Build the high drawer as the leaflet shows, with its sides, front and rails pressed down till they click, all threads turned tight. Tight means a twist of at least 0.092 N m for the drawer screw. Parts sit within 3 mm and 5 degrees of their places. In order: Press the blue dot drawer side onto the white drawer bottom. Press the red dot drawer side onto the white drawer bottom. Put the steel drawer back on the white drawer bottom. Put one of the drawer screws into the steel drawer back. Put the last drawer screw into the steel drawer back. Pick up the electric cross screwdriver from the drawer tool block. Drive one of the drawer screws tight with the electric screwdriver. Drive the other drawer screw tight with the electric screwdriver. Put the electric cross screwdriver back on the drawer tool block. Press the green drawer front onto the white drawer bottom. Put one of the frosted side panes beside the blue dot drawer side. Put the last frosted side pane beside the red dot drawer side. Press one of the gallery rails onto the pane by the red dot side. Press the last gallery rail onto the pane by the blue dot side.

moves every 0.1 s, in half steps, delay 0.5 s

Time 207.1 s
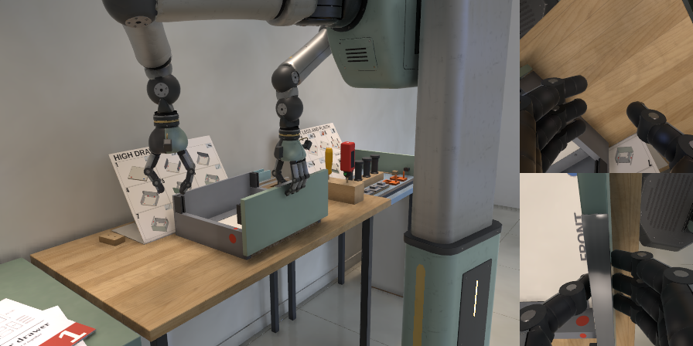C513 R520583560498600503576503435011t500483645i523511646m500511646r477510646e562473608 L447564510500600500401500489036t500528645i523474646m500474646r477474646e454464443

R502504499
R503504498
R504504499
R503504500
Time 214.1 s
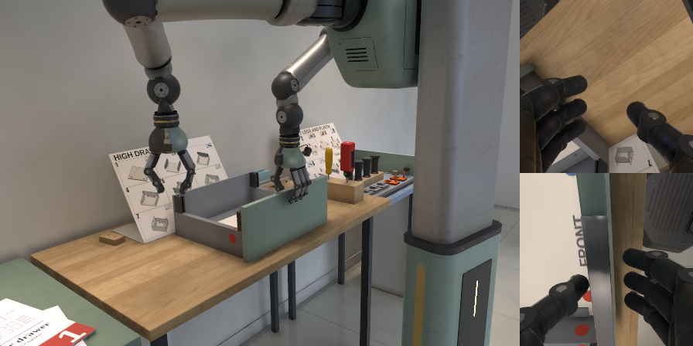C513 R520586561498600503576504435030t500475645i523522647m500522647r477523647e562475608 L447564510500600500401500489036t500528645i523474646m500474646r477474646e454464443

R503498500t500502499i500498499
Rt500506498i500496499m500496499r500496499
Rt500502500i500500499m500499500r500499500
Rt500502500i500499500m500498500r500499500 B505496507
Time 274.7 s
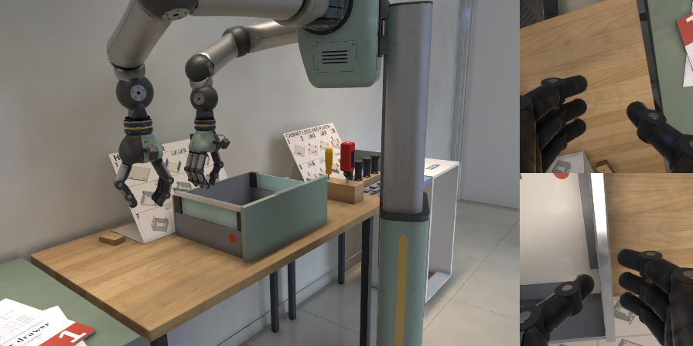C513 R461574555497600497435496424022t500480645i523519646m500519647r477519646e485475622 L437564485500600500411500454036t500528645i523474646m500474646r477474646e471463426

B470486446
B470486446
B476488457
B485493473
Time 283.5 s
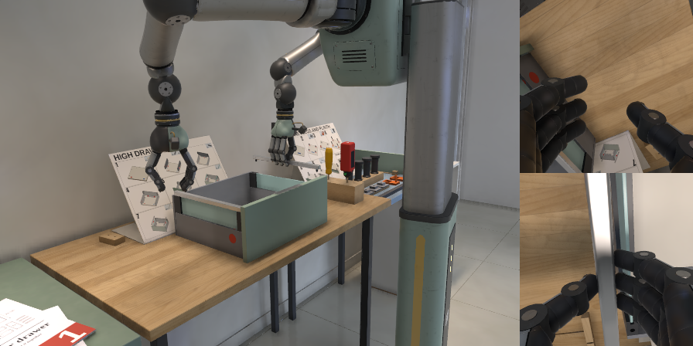C513 R521577628497600497434496425010t500486644i523513646m500513647r477513646e566472680 L447564514500600500404500473036t500528645i523474646m500474646r477474646e468463450

hold
R491506486498500500500
R480514474496500501500
R482522475
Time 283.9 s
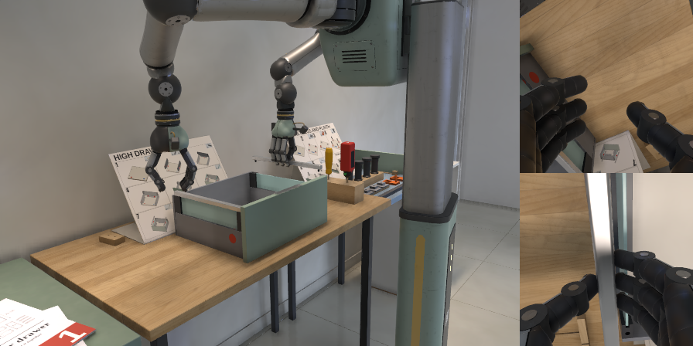C513 R521577628497600496434495425010t500486644i523513646m500513647r477513646e566472680 L447564514500600500404500473036t500528645i523474646m500474646r477474646e468463450

R492526481498500500500
R500518490
R502504498
hold
hold
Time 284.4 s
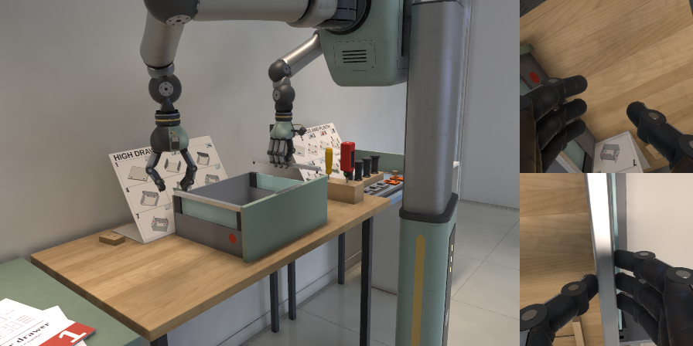C513 R518579624497600495434494425010t500486644i523513646m500513647r477513646e562474678 L447564514500600500404500473036t500528645i523474646m500474646r477474646e468463450

Rt500524488i500485494m500484493r500484493
R504498499
R507500496
R509500496
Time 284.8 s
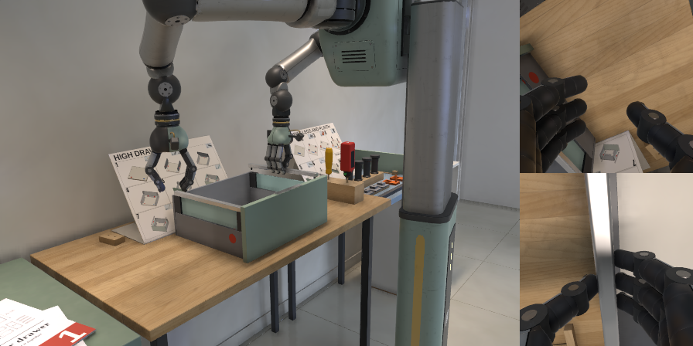C513 R517583622497600494434494425010t500486644i523513646m500513647r477513646e561476677 L447564514500600500404500473036t500528645i523474646m500474646r477474646e468463450

R509498496
R507498496
R507500494
R507500494500500502500
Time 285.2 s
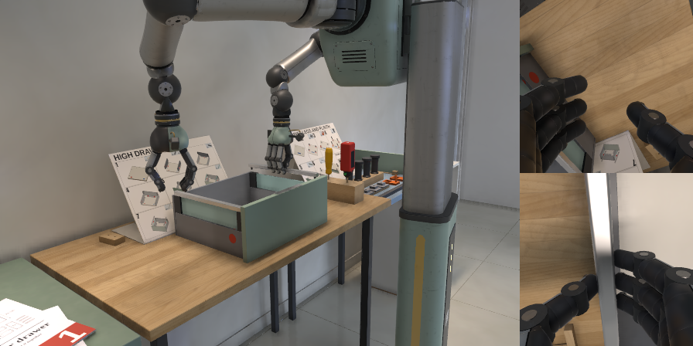C513 R518583622497600494434494425010t500486644i523513646m500513647r477513646e561476677 L447564514500600500404500473036t500528645i523474646m500474646r477474646e468463450

R502498500500500500500
R502498502
hold
hold
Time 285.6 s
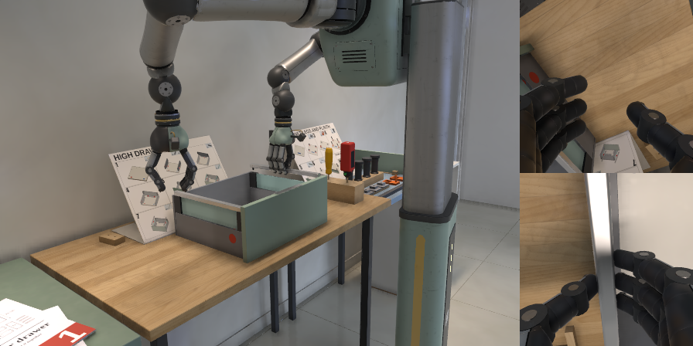C513 R519583621497600494434494425010t500486644i523513646m500513646r477513646e561477677 L447564514500600500404500473036t500528645i523474646m500474646r477474646e468463450

hold
hold
hold
R502502500500500502500
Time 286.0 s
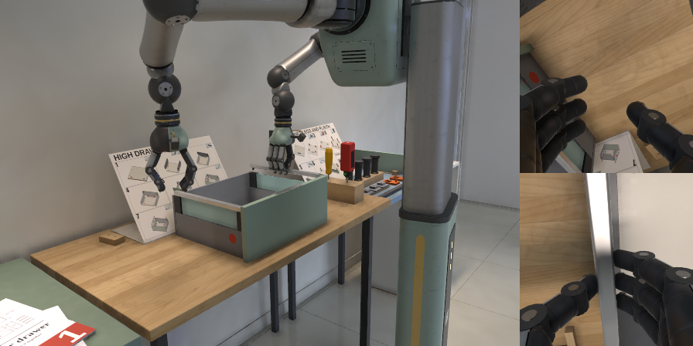C513 R519583621497600494434494425010t500486644i523513646m500513646r477513646e561477677 L447564514500600500404500473036t500528645i523474646m500474646r477474646e468463450

R502504502
R502506502
R502508502
R502510500
R502508500
R504508499
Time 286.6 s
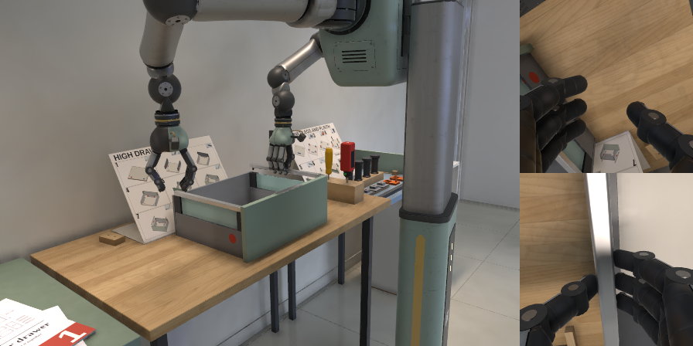C513 R519583621496600494434493425010t500486644i523513646m500513646r477513646e562477677 L447564514500600500404500473036t500528645i523474646m500474646r477474646e468463450

R504508501
R502510502
R502510502
R504508501
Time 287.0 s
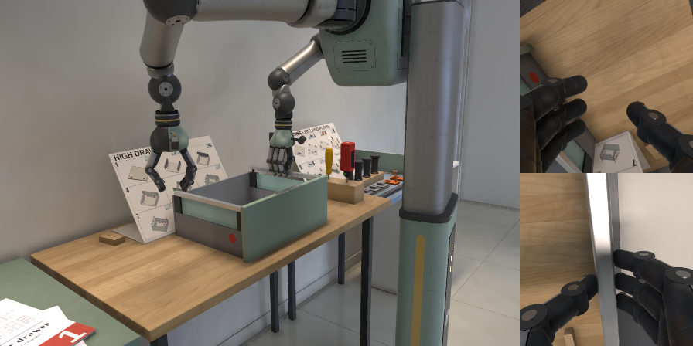C513 R519585621496600494434493425010t500486644i523513646m500513646r477513646e561478677 L447564514500600500404500473036t500528645i523474646m500474646r477474646e468463450

R504510501
R504514501
R504516501
R504516501t500526486i500487494m500485494r500486494
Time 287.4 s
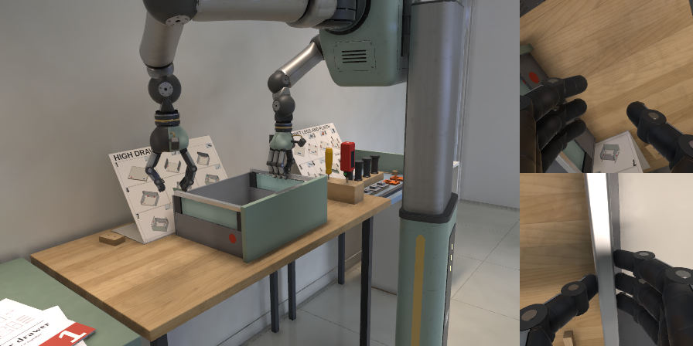C513 R519588621496600494434493425010t500486644i523513646m500513646r477513646e561480677 L447564514500600500404500473036t500528645i523474646m500474646r477474646e468463450

hold
R502500502500500500500
hold
hold
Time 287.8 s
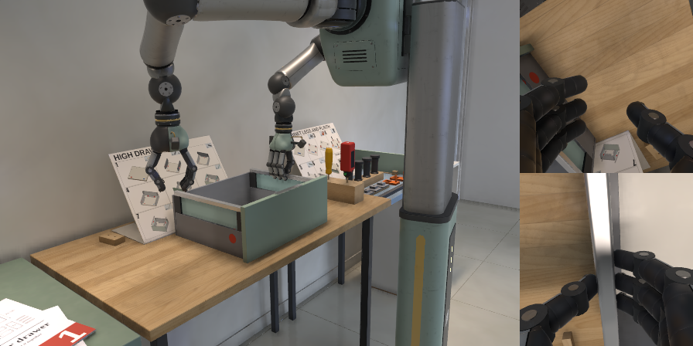C513 R519588621496600494435493425010t500486644i523513646m500513646r477513646e561480677 L447564514500600500404500473036t500528645i523474646m500474646r477474646e468463450

hold
hold
hold
R504500501t500513494i500493497m500492497r500492497
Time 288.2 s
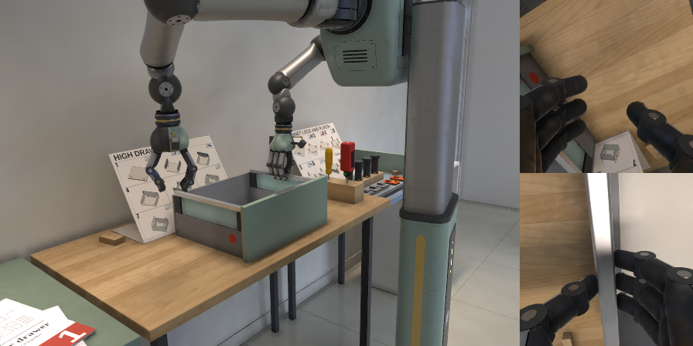C513 R519588621496600494435493425010t500486644i523514646m500513646r477513646e562480677 L447564514500600500404500473036t500528645i523474646m500474646r477474646e468463450

R504498501t500499500i500499500m500499500r500499500
Ri500501500m500501500r500501500
hold
Rt500500499i500501500m500501500r500501500
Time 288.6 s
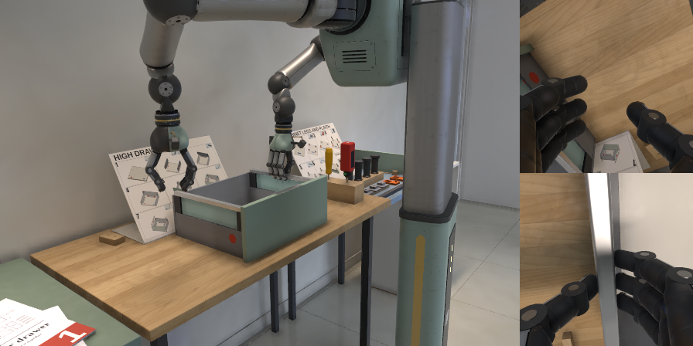C513 R519588621496600495435493425010t500486644i523514646m500513646r477513646e562480677 L447564514500600500404500473036t500528645i523474646m500474646r477474646e468463450

Rt500499500
Rt500496500i500503500m500503500r500503500
Ri500504499m500503499r500504499
Rt500498500m500503499r500503499
Rt500499500i500501500m500503500r500502500
Rt500499501i500501501
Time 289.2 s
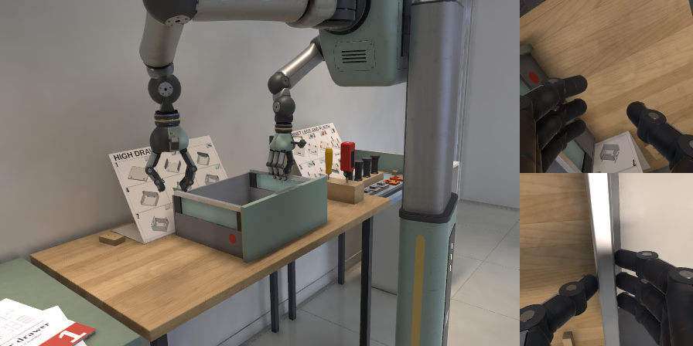C513 R519588621496600495435493425015t500484644i523516646m500516647r477516647e562480677 L447564514500600500404500473036t500528645i523474646m500474646r477474646e468463450

Rt500498501
hold
hold
R506464499t500499500
R511430495
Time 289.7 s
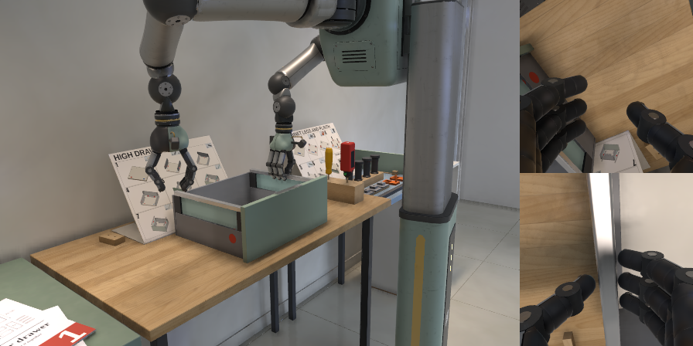C513 R519588621496600495435493425023t500480645i523520646m500520647r477520646e562480677 L447564514500600500404500473036t500528645i523474646m500474646r477474646e468463450

R518416490
R526418488
R528420488e503452505
R528428488e503452505
R519454492
hold
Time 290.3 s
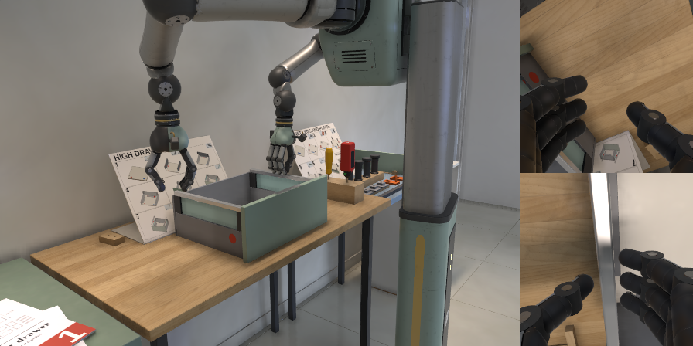C513 R520578621496600494435493425024t500479645i523520647m500520647r477520646e564474679 L447564514500600500404500473036t500528645i523474646m500474646r477474646e468463450

hold
hold
hold
hold
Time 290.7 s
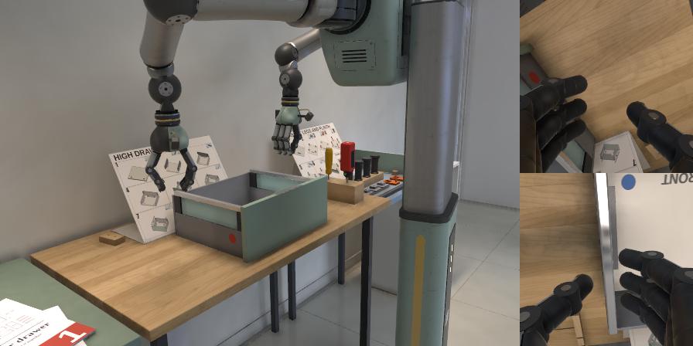C513 R525562618495600494435493425024t500479645i523520647m500520647r477520646e565465680 L447564514500600500404500473036t500528645i523474646m500474646r477474646e468463450

hold
hold
R502498500
hold
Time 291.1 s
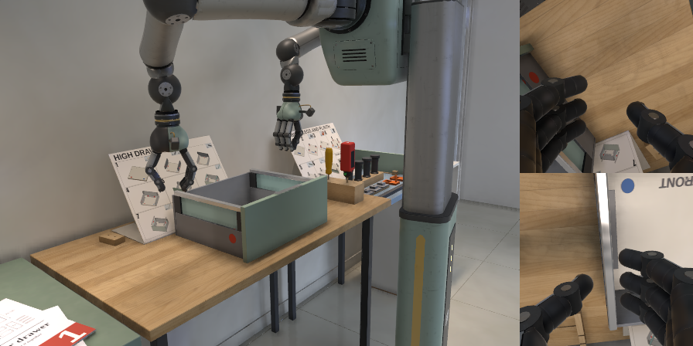C513 R525562618496600494434493425024t500479645i523520647m500520647r477520646e565465680 L447564514500600500404500473036t500528645i523474646m500474646r477474646e468463450

hold
hold
hold
hold
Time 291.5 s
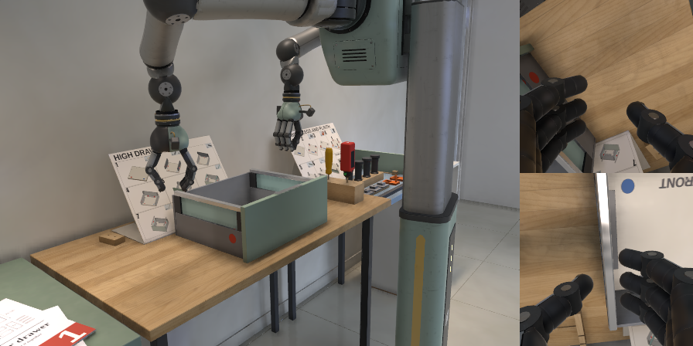C513 R525562618496600494434493425024t500479645i523520647m500520647r477520646e565465680 L447564514500600500404500473036t500528645i523474646m500474646r477474646e468463450

hold
hold
hold
hold
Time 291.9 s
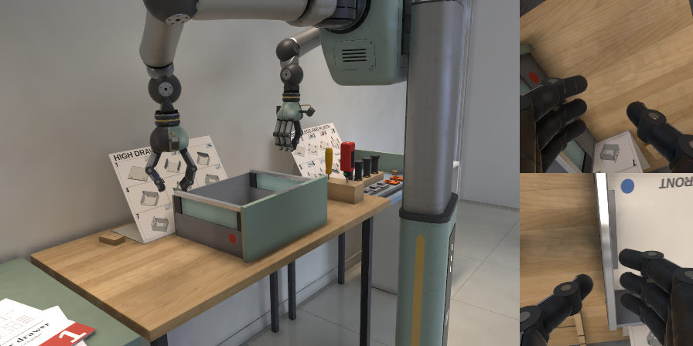C513 R525562618496600494434493425024t500479645i523520647m500520647r477520646e565465680 L447564514500600500404500473036t500528645i523474646m500474646r477474646e468463450

done
